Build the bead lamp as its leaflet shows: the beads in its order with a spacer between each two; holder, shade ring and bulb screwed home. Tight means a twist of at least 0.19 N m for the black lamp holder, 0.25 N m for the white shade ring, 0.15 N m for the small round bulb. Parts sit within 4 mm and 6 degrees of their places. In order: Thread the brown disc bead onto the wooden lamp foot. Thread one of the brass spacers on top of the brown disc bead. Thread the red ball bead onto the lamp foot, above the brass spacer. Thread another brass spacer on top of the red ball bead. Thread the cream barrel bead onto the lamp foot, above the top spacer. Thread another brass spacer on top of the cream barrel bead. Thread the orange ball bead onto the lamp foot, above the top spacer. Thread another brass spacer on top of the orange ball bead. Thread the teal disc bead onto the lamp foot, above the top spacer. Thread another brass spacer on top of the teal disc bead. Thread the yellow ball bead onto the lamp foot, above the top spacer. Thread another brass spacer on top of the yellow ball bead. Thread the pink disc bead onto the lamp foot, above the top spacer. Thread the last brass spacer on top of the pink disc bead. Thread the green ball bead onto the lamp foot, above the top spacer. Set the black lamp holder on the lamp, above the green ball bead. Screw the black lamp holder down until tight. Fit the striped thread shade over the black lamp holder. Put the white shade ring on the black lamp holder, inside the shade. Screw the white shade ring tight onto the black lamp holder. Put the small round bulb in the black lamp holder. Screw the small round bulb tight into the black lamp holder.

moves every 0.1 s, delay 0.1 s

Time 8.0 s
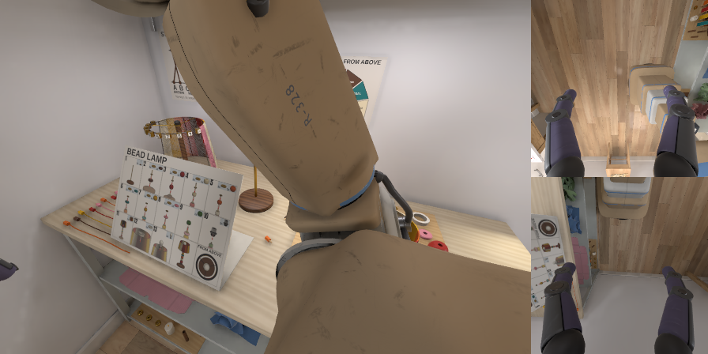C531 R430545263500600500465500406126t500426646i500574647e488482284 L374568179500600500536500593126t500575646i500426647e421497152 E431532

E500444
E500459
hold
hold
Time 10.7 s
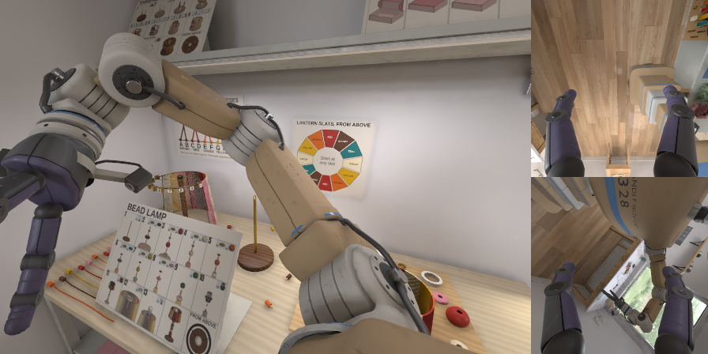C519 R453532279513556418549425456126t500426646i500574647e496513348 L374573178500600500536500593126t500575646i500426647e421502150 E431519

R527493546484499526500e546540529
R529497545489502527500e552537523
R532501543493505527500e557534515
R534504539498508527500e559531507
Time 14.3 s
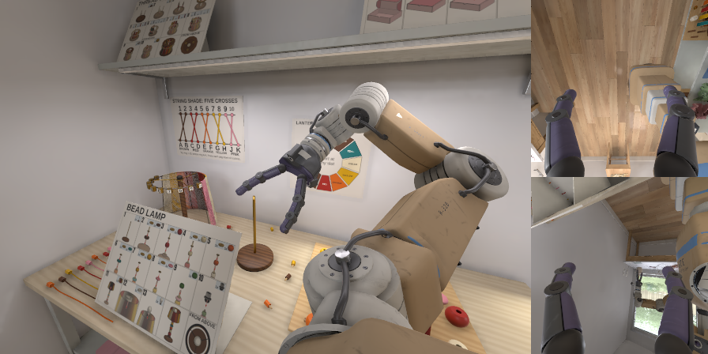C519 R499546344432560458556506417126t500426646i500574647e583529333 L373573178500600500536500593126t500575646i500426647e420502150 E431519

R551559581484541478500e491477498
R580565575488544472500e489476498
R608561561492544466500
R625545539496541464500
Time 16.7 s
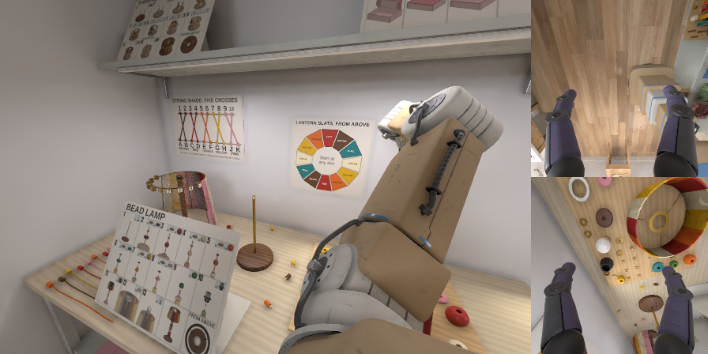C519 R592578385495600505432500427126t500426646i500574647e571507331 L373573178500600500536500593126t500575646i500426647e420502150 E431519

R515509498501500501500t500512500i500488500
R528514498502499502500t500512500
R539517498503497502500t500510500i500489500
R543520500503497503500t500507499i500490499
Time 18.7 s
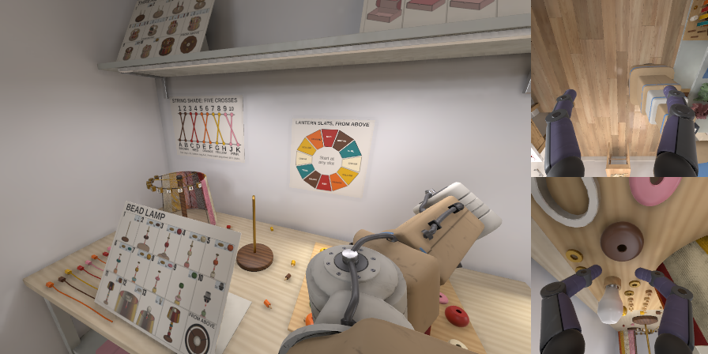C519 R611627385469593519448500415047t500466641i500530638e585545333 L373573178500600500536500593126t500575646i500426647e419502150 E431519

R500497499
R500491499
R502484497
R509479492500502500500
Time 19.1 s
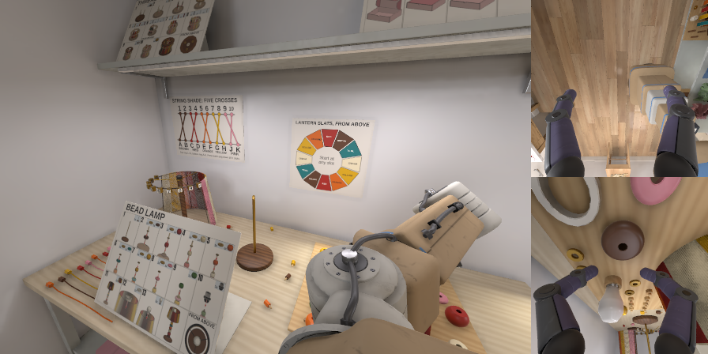C519 R611627385469593519448500415059t500461639i500537639e585544333 L373573178500600500536500593126t500575646i500426647e419502150 E431519

R515479487500504501500
R515498488500505501500
R512518491500505500500
R506521495500504500500
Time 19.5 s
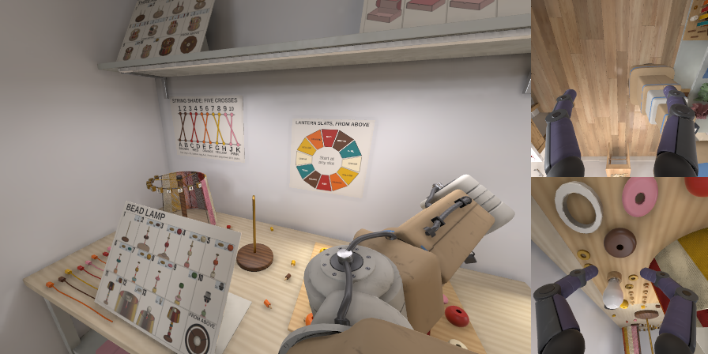C519 R616620382470593521444500417059t500461639i500537639e587542331 L373573178500600500536500593126t500575646i500426647e420502151 E431519

R502512498
R501504499
hold
hold
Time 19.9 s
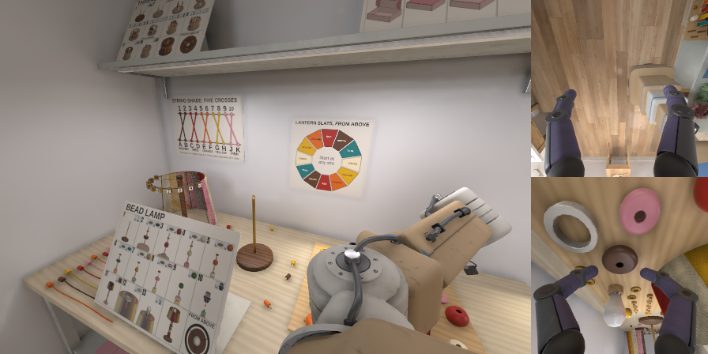C519 R617627381470593522441500419059t500461639i500537639e587547331 L373573178500600500536500593126t500575646i500426647e419502150 E431519

hold
R501503498
R501508497
R501508497
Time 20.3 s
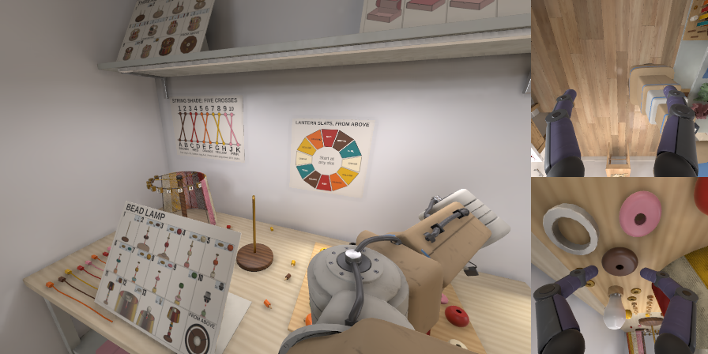C519 R617629380471593522441500419059t500461639i500537639e587547331 L373573178500600500536500593126t500575646i500426647e419502150 E431519

R501506498
R501504499
R500503499
hold
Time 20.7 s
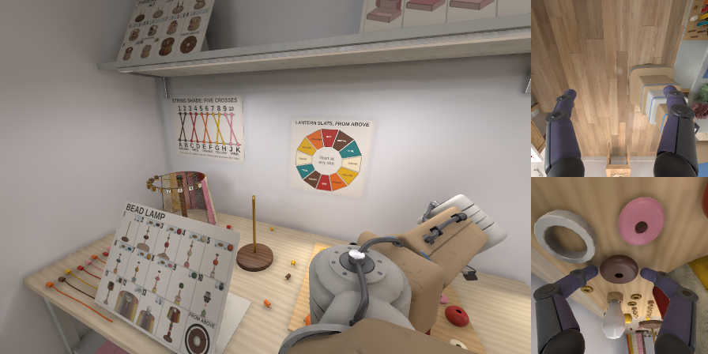C519 R618632380470593522441500419059t500461639i500537639e587550331 L373573178500600500536500593126t500575646i500426647e419502150 E431519

hold
hold
R499503500t500504495i500496493
R498506500t500505494
R498505500i500496493
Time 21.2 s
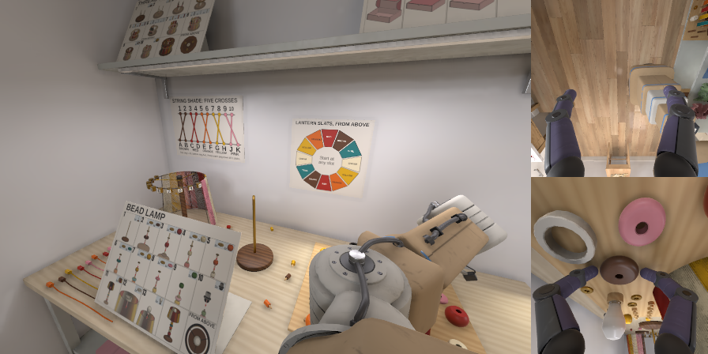C519 R618632380471593522441501419058t500462637i500536637e587551331 L373573178500600500536500593126t500575646i500426647e420502151 E431519

Rt500503497i500497497
Rt500503502i500497500
Rt500504504i500491499
Rt500509503i500485497
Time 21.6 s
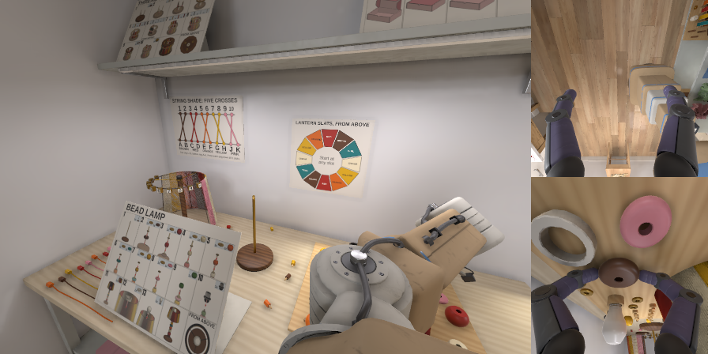C519 R617633381471593522441501419052t500464632i500533631e587552331 L373573178500600500536500593126t500575646i500426647e420502151 E431519

Rt500511501i500485496
Rt500512498i500485493
R498498498t500512493i500486494
R497491498t500510494i500489496
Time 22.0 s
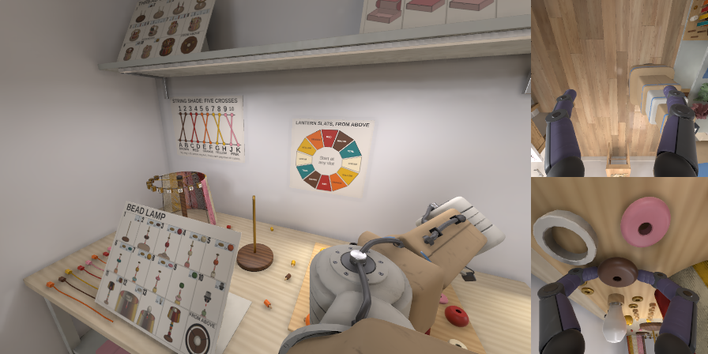C519 R618633381471593523441501419049t500465635i500530632e587551331 L373573178500600500536500593126t500575646i500426647e420502151 E431519

R496475501t500509494i500491497
R495461504t500507497i500491498
R488456510t500507497
R480456516t500508498i500489497
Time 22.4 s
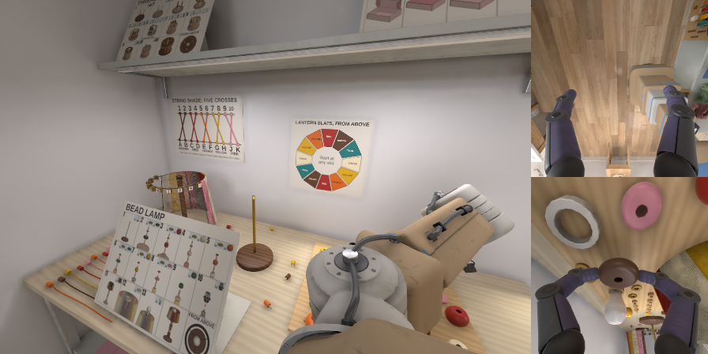C519 R616624382471593522441500419049t500466632i500531631e587543330 L373573178500600500536500593126t500575646i500426647e419502150 E431519

R474460520t500511496i500483494
R470462521
R466465519t500511496
R464467517501501501500i500483494
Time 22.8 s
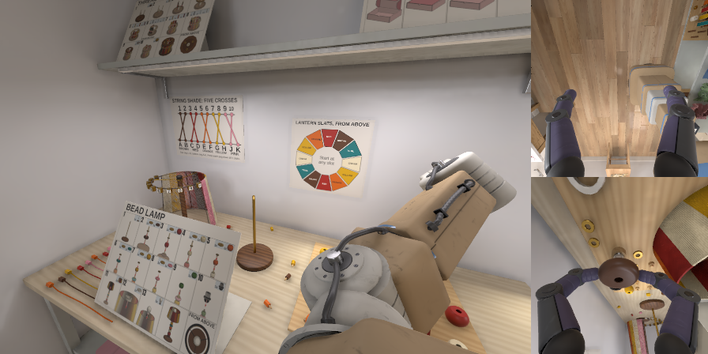C519 R605606390471593521441500419049t500466632i500531631e583530332 L373573178500600500536500593126t500575646i500426647e420502150 E431519

R460468514
R459468511500501501500e493481497
R457469509500501501500e494485497
R457471507500502501500e495486495
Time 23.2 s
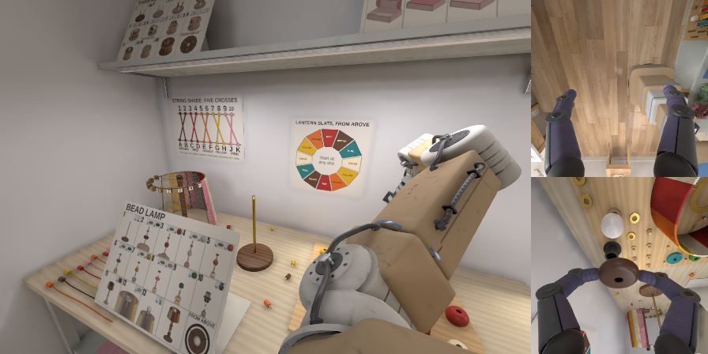C519 R589593397472593522440501420048t500466631i500531631e580519330 L373573178500600500536500593126t500575646i500426647e420502150 E431519

R456472505500503501500
R455472504500503502500
R454473503500503502500
R455475502500503501500
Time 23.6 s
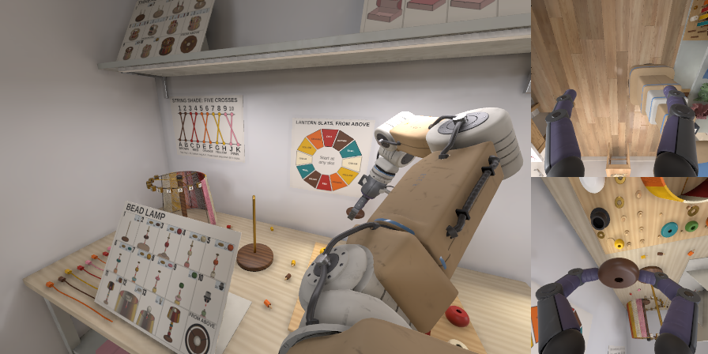C519 R569581400473593523436501423048t500466631i500531631e578513328 L373573178500600500536500593126t500575646i500426647e420502150 E431519

R453476502500504501500
R452477503500505501500
R452479504500505501500
R451480504500505501500
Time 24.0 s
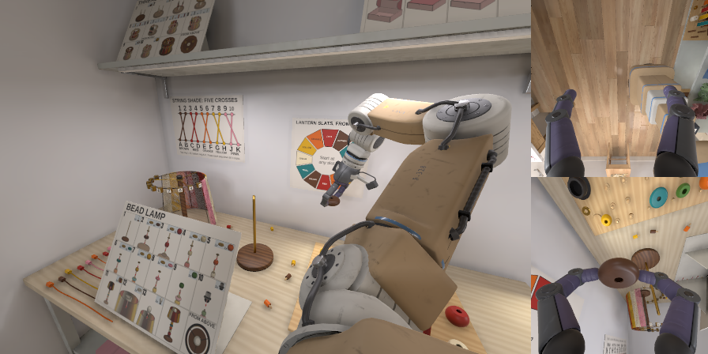C519 R549571402474593525432501427048t500466631i500531631e574508329 L373573178500600500536500593126t500575646i500426647e420502150 E431519

R451482504501505501500
R450484505501506501500
R450486506500507501500
R450488508500507501500
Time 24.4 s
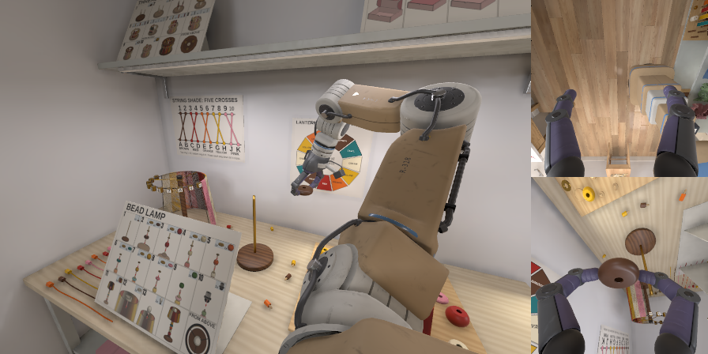C519 R527564404477593528426501433048t500466631i500531631e566505334 L373573178500600500536500593126t500575646i500426647e420502150 E431519

R450491509500507501500
R450494510501507501500
R452499511501507501500
R456504511500506501500
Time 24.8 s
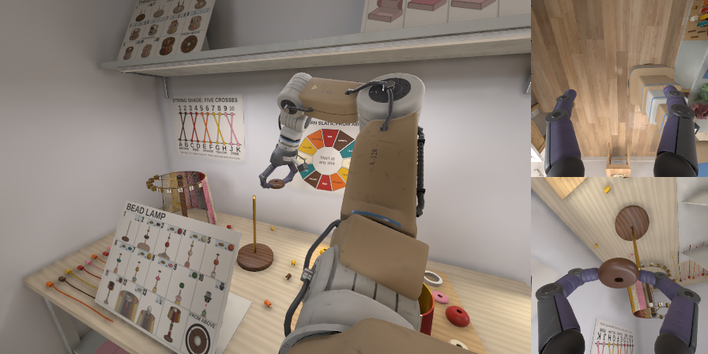C519 R506561408480593530419501442048t500466631i500531631e550501341 L374573178500600500536500593126t500575646i500426647e420502150 E431519

R468509508500504501500
R479512506501501501500
R489510503
R496507500
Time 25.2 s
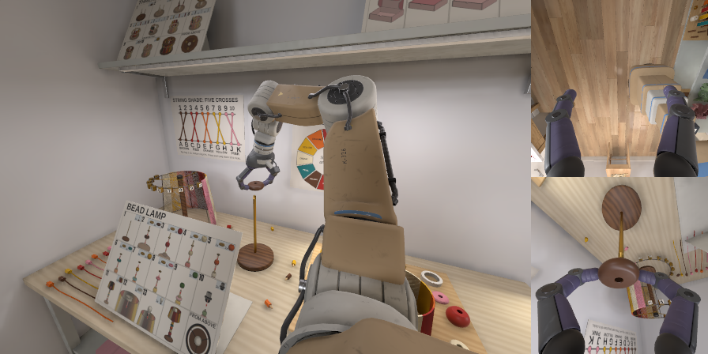C519 R491565412482593531415501447048t500466631i500531631e538502346 L374573178500600500536500593126t500575646i500426647e421502150 E431519

R499503499
hold
hold
hold
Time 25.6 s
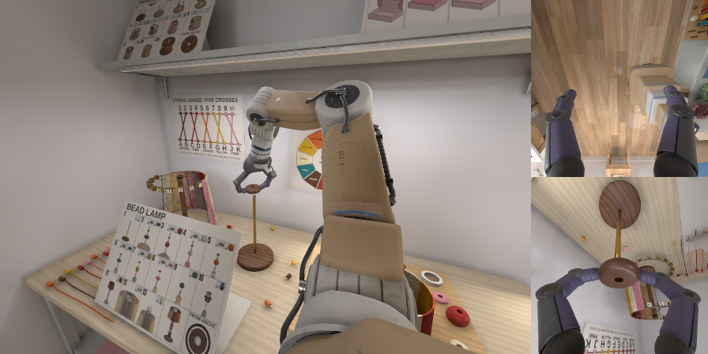C519 R489567413481593531415500447048t500466631i500531631e538503348 L374573178500600500536500593126t500575646i500426647e421502150 E431519

R502499498
R503501498
R504502498
R503503498
R502503498
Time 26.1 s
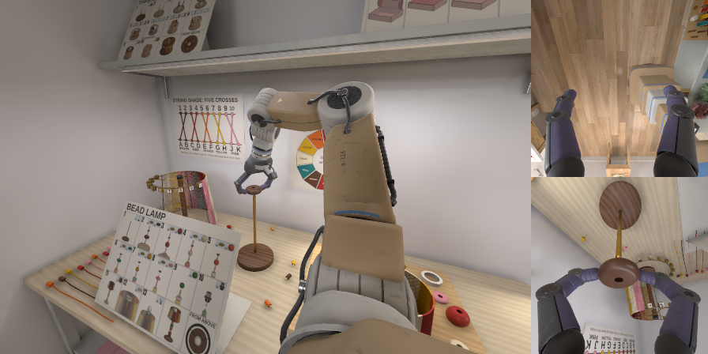C519 R490568413481593531415500447048t500466631i500531631e539504348 L374573178500600500536500593126t500575646i500426647e420502150 E431519

R501503498
R501503498
R501504498
R501504499
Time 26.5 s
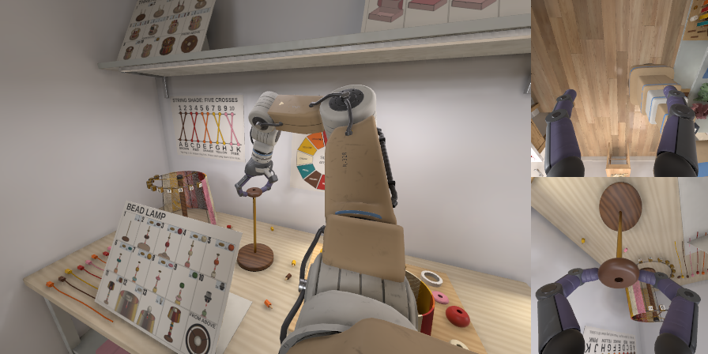C519 R490571413481593531415500447048t500466631i500531631e540505348 L374573178500600500536500593126t500575646i500426647e420502150 E431519

R501504499
R501503498
hold
hold
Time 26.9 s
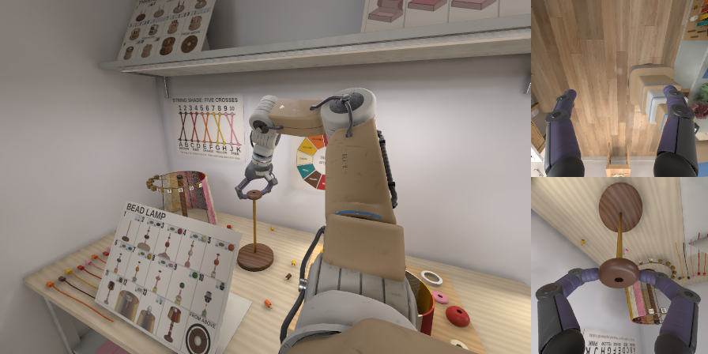C519 R490573413481593531415500447048t500466631i500531631e540506349 L374573178500600500536500593126t500575646i500426647e420502150 E431519

hold
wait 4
R500509498
R500522498
R501534499
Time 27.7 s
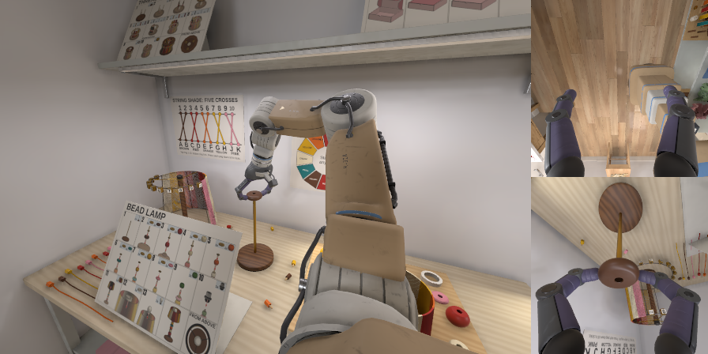C519 R490575413481593531415500447048t500466631i500531631e541507350 L374573178500600500536500593126t500575646i500426647e420502150 E431519

R501542499
R501544498
R501544498
R501545498
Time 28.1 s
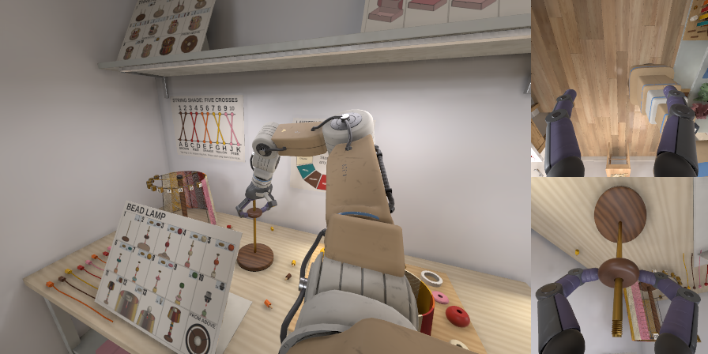C519 R490590413481593531415500447048t500466631i500531631e544516355 L374572178500600500536500593126t500575646i500426647e420502150 E431519

R501545498
R501545498e497525510
R501544498e496525509
R501539499e496526508
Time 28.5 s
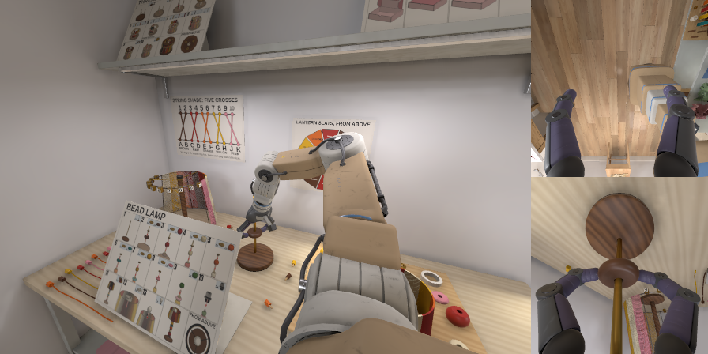C519 R490613413481593531415500447048t500466631i500531631e544527359 L374573178500600500536500593126t500575646i500426647e420502150 E431519

R501533499e497524506
R501521498
R502511498
R502504498t500510498
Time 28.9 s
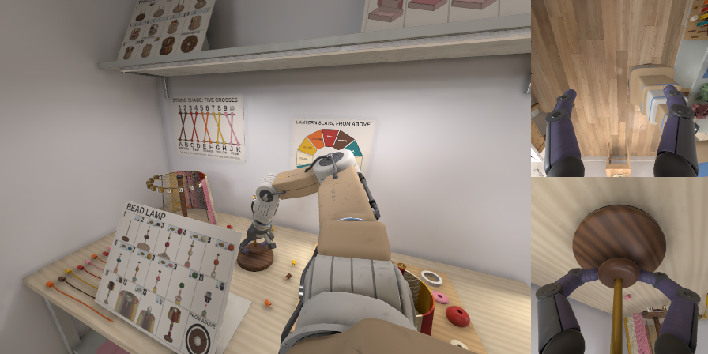C519 R490627413481593531415500447048t500466631i500531631e543536361 L374573177500600500536500593126t500575646i500426647e420502149 E431519

hold
hold
R501498499t500508498i500487496
Rt500503499i500495499
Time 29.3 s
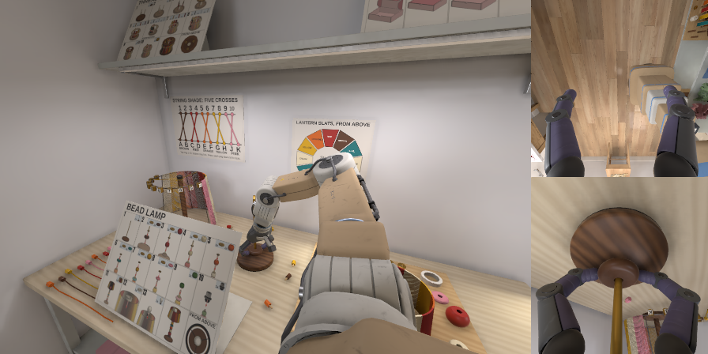C519 R490629413481593531415500447048t500466631i500531631e543537362 L374573178500600500536500593126t500575646i500426647e420502150 E431519

Rt500499501i500501502
Rt500497505i500503505
Rt500495508i500505508
Rt500493509i500508510
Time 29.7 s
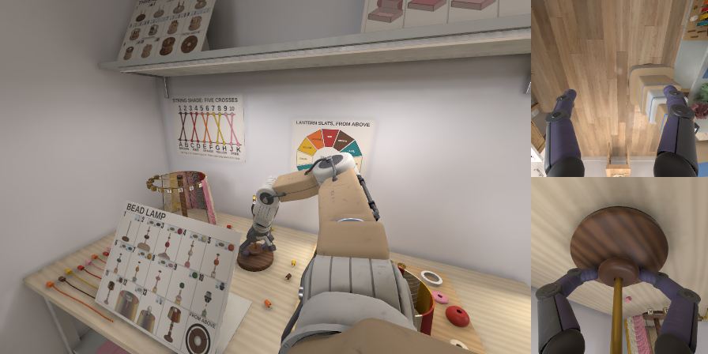C519 R490629413481593531415500447051t500465633i500533634e543537362 L374573178500600500536500593126t500575646i500426647e420502150 E431519

Rt500493506i500510509
Rt500493504i500512508
Rt500497500i500514506
Rt500497499i500516505
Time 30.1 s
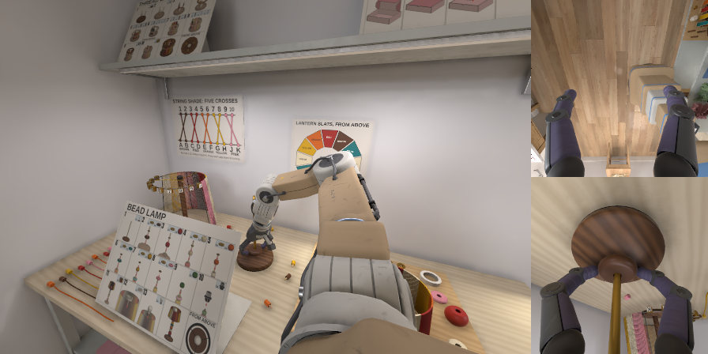C519 R489627413480593531415500447053t500462639i500532640e542537363 L373573178500600500536500593126t500575646i500426647e420502151 E431519

Rt500501498i500518505
Rt500500501i500520505
R502505499t500499502i500521504
R504501494i500523504
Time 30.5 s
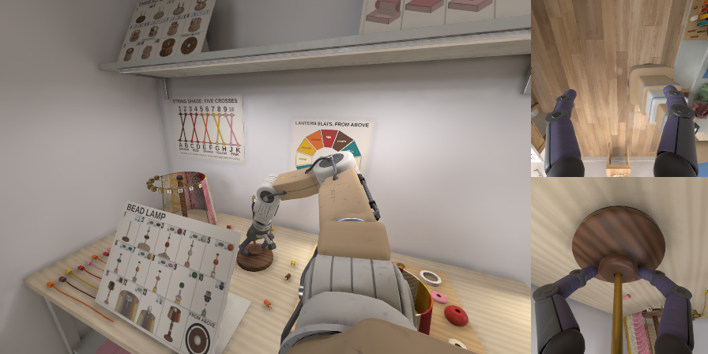C519 R489627413480593531416499446056t500460639i500533641e542537363 L373573178500600500536500593126t500575646i500426647e420502151 E431519

R509495486t500499501i500524503
R520485477501505499500
R531476470501510499500i500494498
R542478472500516500500i500487497
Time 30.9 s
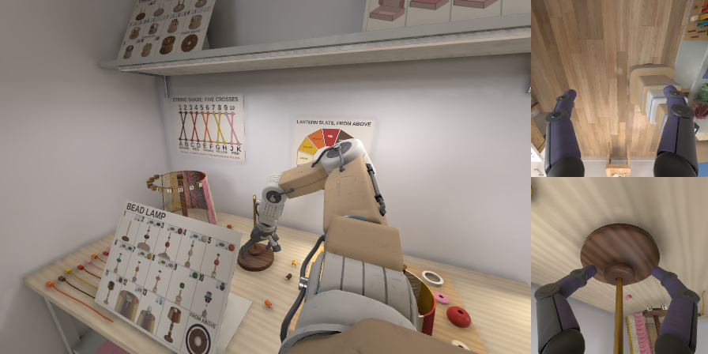C519 R494625407481593531414500449080t500459641i500555644e547530359 L374572178500600500536500593126t500575646i500426647e421502149 E431519

R547484480500521500500i500486497
R551488488499525500500
R553490493499525499500
R553490495499525499500
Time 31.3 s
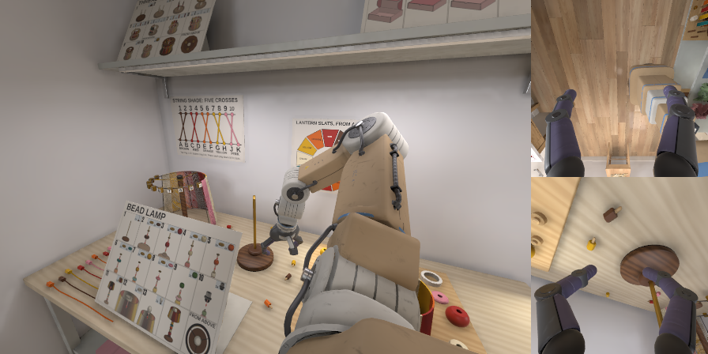C519 R516618399492593536402500481066t500459641i500541641e554516351 L374573178500600500536500593126t500575646i500426647e420502150 E431519

R552490497500524500500
R553491499500525500500
R553492499500525499500
R552494498500525499500
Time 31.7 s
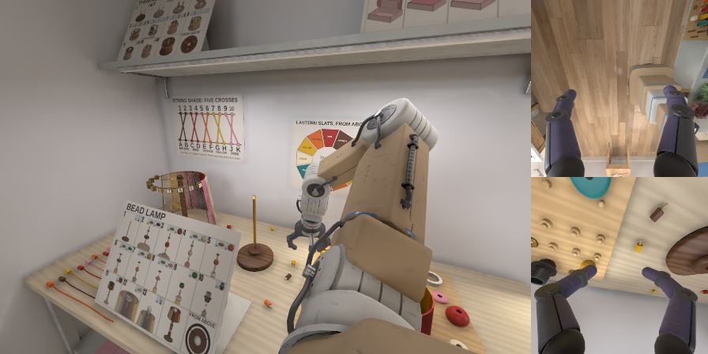C519 R536615399504593537401499513065t500459641i500541641e560510344 L374573178500600500536500593126t500575646i500426647e420502150 E431519

R552498497500525500500
R553502496500526500500
R552506495500525499500
R550512493500525499500
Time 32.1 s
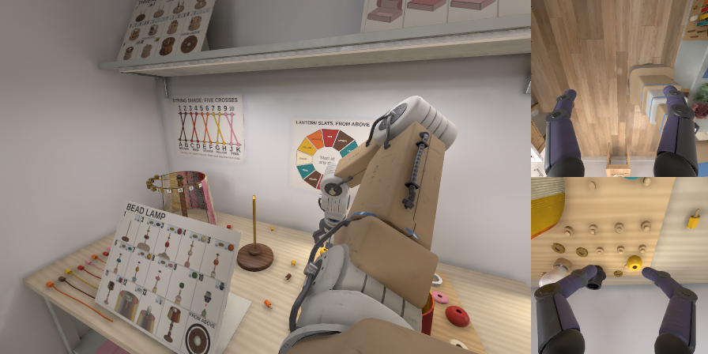C519 R561615398519593531415500552065t500459641i500541641e564510340 L374573178500600500536500593126t500575646i500426647e420502150 E431519

R545517493500524500500
R535520494500519500500
R525521495500512499500
R514516497501506499500
